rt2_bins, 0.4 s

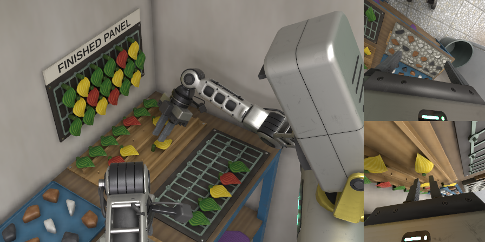R 509 -439 57, 41 42 -81, -70 71 1, 24. L 385 123 300, 0 0 -100, 0 100 0, 110. Base. Camera 197 544 1042, 18 -72 -67, -97 -23 -1

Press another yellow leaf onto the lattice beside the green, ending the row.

0 139 139 107 128 128 128 209 128 128 128 128 128 128 0 128 128 128
